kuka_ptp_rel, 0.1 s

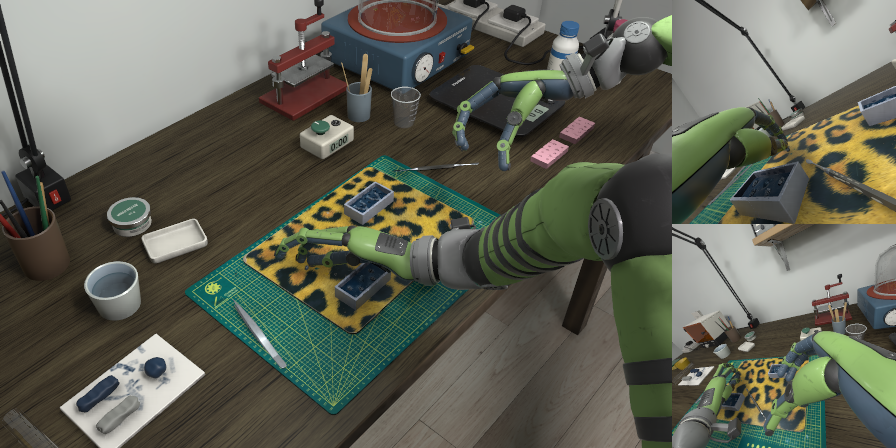R joints 73 38 72 107 -5 25 -2, 628 -281 893, 1 77 -64, 100 -1 0, 59, tips 15 4 146, 23 78 144, 6 78 144. L joints -51 63 -20 96 82 -62 -36, 708 -37 749, 52 28 -80, -71 -38 -59, 15, tips 23 -83 134, 23 -96 144, 5 -128 143. Torso joints 282. Camera 234 444 1475, 51 -53 -67, -73 -68 -1

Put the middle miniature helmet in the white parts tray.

L: PTP_REL {A1 0.08, A2 0.15, A3 0.00, A4 -0.05, A5 -0.08, A6 0.01, A7 0.13}
L: GRIP(14.8)
